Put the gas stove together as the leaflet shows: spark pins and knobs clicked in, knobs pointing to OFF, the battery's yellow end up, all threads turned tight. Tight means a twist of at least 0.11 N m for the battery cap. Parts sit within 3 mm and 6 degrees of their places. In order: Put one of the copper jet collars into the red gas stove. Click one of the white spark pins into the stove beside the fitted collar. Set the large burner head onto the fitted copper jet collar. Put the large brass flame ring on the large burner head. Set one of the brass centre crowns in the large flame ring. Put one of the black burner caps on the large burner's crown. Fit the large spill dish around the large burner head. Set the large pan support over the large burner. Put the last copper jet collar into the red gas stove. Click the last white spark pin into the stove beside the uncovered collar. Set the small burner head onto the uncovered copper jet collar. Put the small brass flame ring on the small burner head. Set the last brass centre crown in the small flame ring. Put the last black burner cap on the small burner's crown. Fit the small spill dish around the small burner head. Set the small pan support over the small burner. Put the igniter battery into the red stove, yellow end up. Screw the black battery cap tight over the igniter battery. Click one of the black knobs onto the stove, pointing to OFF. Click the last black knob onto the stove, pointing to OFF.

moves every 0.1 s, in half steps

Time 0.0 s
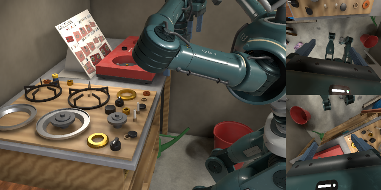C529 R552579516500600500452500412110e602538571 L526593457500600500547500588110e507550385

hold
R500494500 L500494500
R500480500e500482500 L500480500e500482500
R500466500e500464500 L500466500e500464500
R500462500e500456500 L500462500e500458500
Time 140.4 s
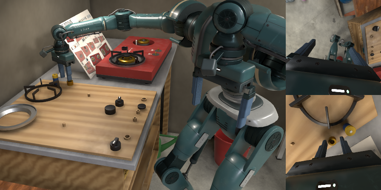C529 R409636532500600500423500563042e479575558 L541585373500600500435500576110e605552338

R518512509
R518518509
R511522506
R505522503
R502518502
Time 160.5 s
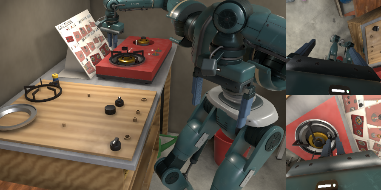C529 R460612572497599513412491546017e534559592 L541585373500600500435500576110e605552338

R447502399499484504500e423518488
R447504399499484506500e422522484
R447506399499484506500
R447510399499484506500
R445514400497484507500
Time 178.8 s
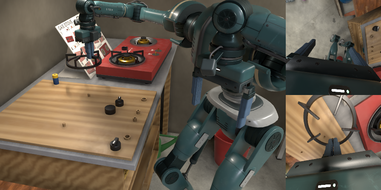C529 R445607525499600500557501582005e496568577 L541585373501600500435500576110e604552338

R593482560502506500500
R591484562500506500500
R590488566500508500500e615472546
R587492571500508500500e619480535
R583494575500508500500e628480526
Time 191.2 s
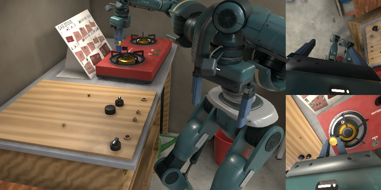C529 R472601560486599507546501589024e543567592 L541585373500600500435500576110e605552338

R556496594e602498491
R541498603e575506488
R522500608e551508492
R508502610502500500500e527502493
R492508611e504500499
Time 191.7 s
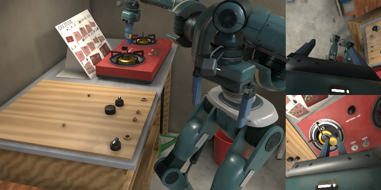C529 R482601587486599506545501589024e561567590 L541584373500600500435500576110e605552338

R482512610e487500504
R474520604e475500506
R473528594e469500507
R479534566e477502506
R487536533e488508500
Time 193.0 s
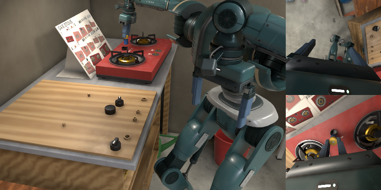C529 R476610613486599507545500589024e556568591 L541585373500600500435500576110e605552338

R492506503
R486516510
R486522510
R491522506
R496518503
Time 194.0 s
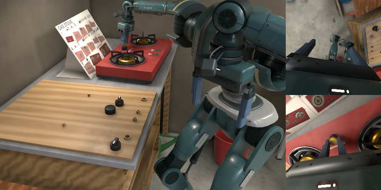C529 R473621615486599507545500589024e553569592 L541585373500600500435500576110e605552338

R500526500e500512500
R502518500e500506500
Re500500500
R500504500
hold
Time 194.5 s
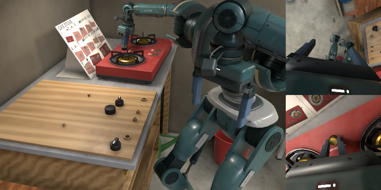C529 R474626615486599507545500589024e554571592 L541585373500600500435500576110e604552338

hold
hold
R500500500500500500511
hold
hold
hold
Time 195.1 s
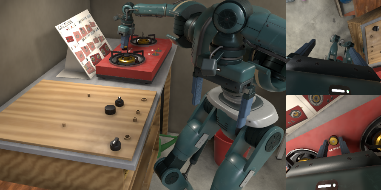C529 R474626615486599507545500589035e553571592 L541585373500600500435500576110e604552338

R500490498
R499472492
R497456472
R495450442500498498500e500492500
R490454416500496498520e496496501
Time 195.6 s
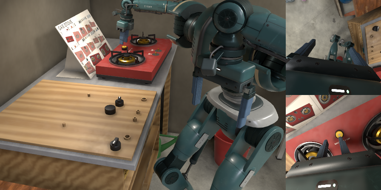C529 R473617606486599507545500589035e554569592 L541584373500600500435500576110e604552338

R488460403500496498500e490494502
R489468398497496496500e484494503
R489472394497494496500e476494504
R489478394497494496500e466494504
R488484392497492496500e458498503
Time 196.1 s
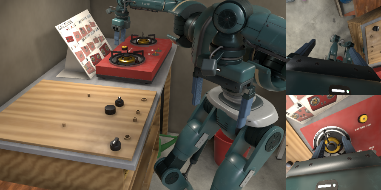C529 R470609582488599506541500591055e549568592 L541585373500600500435500576110e605552338

R490492392497492496500
R490498392497492496500
R490502392497492496500
R492504390497492496500
R492506392497494496500e421502491
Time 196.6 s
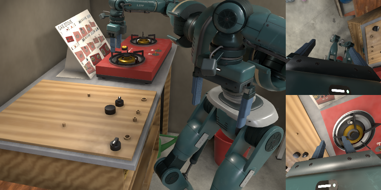C529 R467609550491600504534499594055e534566592 L541585373500600500435500576110e605552338

R492508392497492496500
R495510393497492496500
R497514393497492496500
R497518393497492496500
R497524393497492496500
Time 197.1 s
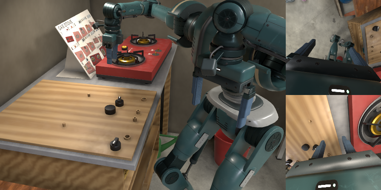C529 R466612522494600502527500596055e510566585 L541585373500600500435500576110e605552338

R497526395497492496500
R499528397499492496500
R499528397499494496500
R501530396497494496500e419506428
R503532398497494496500e428508423
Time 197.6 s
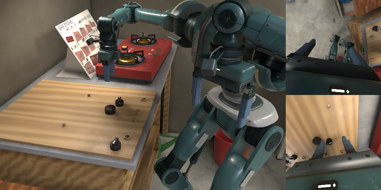C529 R465620494498600501521500598055e486568568 L541585373500600500435500576110e605552338

R504536400498494498500
R506546404500494498500
R506554412500496498500
R505554432498496498500
R502548463
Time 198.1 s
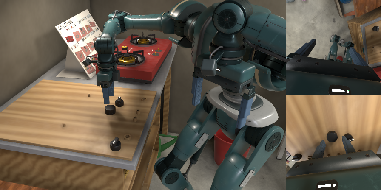C529 R466631473500600500516500599055e472574547 L541585373500600500435500576110e605552338

R502534488
hold
R500502500
hold
hold
R500518500
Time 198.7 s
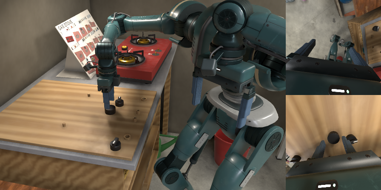C529 R467636471500600500516500599055e472576546 L541585373500600500435500576110e605552338

R502534500
R502536500
R502528500
R500516500
R500506500
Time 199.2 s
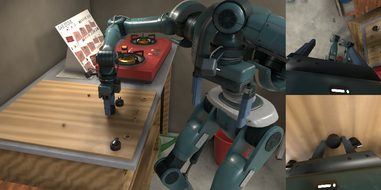C529 R467643471500600500516500599055e472579546 L541585373500600500435500576110e605552338

hold
R502498500500498500460
R500498500500498500460
R500500500500500500460
R500500500500502500460
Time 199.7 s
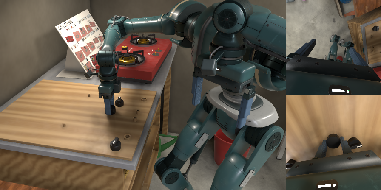C529 R467643471500600500516500599042e472579546 L541585373500600500435500576110e605552338

R500500500500500500490
R500500500500500500490
R500500500500500500490
hold
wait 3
R500476500
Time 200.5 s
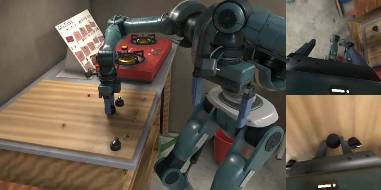C529 R467643471500600500516500599042e472579546 L541585373500600500435500576110e605552338

R499450506e499472508
R499430529500494500500
R501424557500486500500
R503434583500478500500
R504452601502472500500
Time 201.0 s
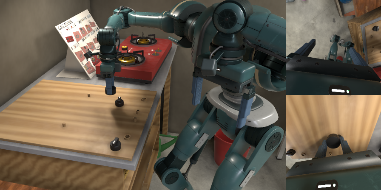C529 R467625485499600499504501600042e477571557 L541585373500600500435500576110e605552338

R504464609502466500500
R504468609502464500500
R503470607500462500500
R505472603500460500500
R504474599502460500500
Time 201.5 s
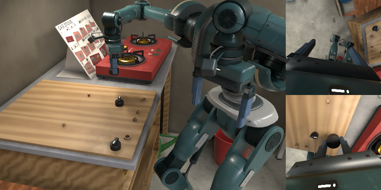C529 R469617513499600499470500595042e499567579 L541585373500600500435500576110e605552338

R503474595502460500500
R503478591502460500500
R503480591500460500500
R503484591500460500500e576502528
R503486591500460500500e572506521
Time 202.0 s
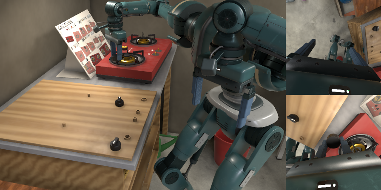C529 R470612535500600499441500581042e521566589 L541584373500600500435500576110e605552338

R502490589502460500500
R502492589502460500500
R502494589502460500500
R503496591500460500500
R503496593500460500500e543504503
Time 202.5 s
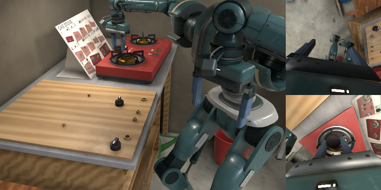C529 R471610561500600499415500552042e537566592 L541585373500600500435500576110e605552338

R503498593500460500500e539508502
R503500595502458500500e531506501
R504502599502458500500e526500500
R503502603500460500500e522500500
R504506609500460500500e516500499
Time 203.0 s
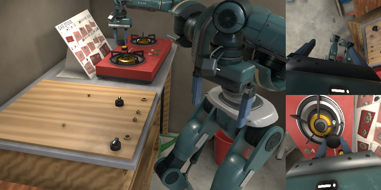C529 R472610587500600499402500518042e545567592 L541584373500600500435500576110e605552338

R504508613502462502500e508500501
R504512613502464502500
R504518609502466500500
R502524601502470500500e484502503
R502532571502480500500
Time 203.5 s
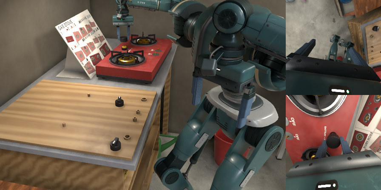C529 R473615615500600499401500489042e544567592 L541585373500600500435500576110e605552338

R500534536502488502500
R498522512
R498508502500498500500
hold
hold
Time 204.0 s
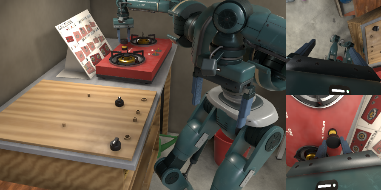C529 R473619618500600500401500485042e543568592 L541585373500600500435500576110e605552338

R500506490
R501514480
R503520481
R502520489
R501518496
